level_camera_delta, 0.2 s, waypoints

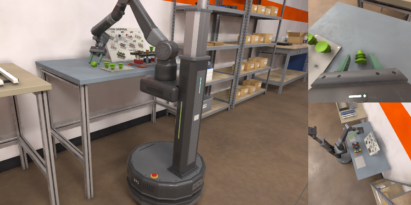R -411 269 1587, -16 73 -66, -97 -1 24, 58. Base. Camera 1153, 1 33 94, 100 -5 0

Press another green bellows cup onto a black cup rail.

R500502500500499500500 B500500500
